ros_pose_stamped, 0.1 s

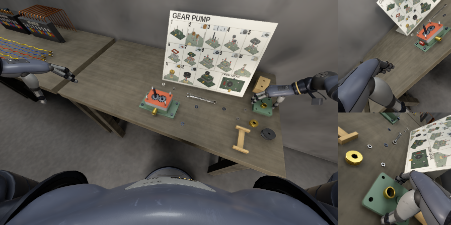R 513 -509 877, -1 0 -100, 37 93 0, 87, tips 15 -4 125, 24 97 125, 6 98 125, -9 40 59, -21 40 54. L 402 398 1093, 0 0 -100, -87 50 0, 96, tips 15 12 123, 21 -106 124, 4 -106 125, -13 -107 122, -28 -104 102. Base. Head 1 58. Camera 121 0 1409, 52 1 -85, 2 -100 0
right_pose: {position: {x: 0.5133, y: -0.5087, z: 0.8769}, orientation: {x: -0.190, y: -0.982, z: -0.001, w: 0.004}}
right_gripper: {position: 0.0866}
right_thumb: {thumb_x: 0.0152, thumb_y: -0.0042, thumb_z: 0.1246}
right_index: {index_x: 0.0236, index_y: 0.0974, index_z: 0.1254}
right_middle: {middle_x: 0.0061, middle_y: 0.0975, middle_z: 0.1254}
right_ring: {ring_x: -0.0095, ring_y: 0.0397, ring_z: 0.0594}
right_little: {little_x: -0.0211, little_y: 0.0396, little_z: 0.0540}
left_pose: {position: {x: 0.4018, y: 0.3976, z: 1.0927}, orientation: {x: 0.502, y: -0.865, z: 0.000, w: 0.000}}
left_gripper: {position: 0.0960}
left_thumb: {thumb_x: 0.0151, thumb_y: 0.0120, thumb_z: 0.1231}
left_index: {index_x: 0.0211, index_y: -0.1057, index_z: 0.1242}
left_middle: {middle_x: 0.0040, middle_y: -0.1062, middle_z: 0.1253}
left_ring: {ring_x: -0.0125, ring_y: -0.1069, ring_z: 0.1215}
left_little: {little_x: -0.0281, little_y: -0.1044, little_z: 0.1022}
base: {forward: 0.0000, left: 0.0000, turn_left: 0.000}
head: {pan: 0.023, tilt: 1.019}

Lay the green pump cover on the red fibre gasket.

right_pose: {position: {x: 0.5135, y: -0.5072, z: 0.8927}, orientation: {x: -0.191, y: -0.982, z: -0.003, w: 0.001}}
right_gripper: {position: 0.0717}
right_thumb: {thumb_x: 0.0169, thumb_y: 0.0360, thumb_z: 0.1235}
right_index: {index_x: 0.0226, index_y: 0.0769, index_z: 0.1269}
right_middle: {middle_x: 0.0060, middle_y: 0.0786, middle_z: 0.1242}
right_ring: {ring_x: -0.0095, ring_y: 0.0407, ring_z: 0.0569}
right_little: {little_x: -0.0209, little_y: 0.0400, little_z: 0.0530}
left_pose: {position: {x: 0.4003, y: 0.3990, z: 1.0930}, orientation: {x: 0.502, y: -0.865, z: 0.002, w: 0.000}}
base: {forward: 0.0001, left: 0.0000, turn_left: 0.000}
